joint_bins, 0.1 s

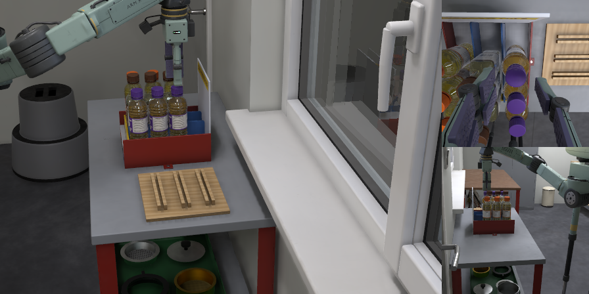R joints 81 110 -71 85 110 -109 26, 650 -290 232, 0 0 -100, -25 -97 0, 50. Torso joints 613. Base. Camera 61 -1822 816, 38 82 -43, 91 -42 0

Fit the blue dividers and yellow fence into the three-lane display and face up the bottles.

128 126 127 130 127 129 129 106 128 128 128 128
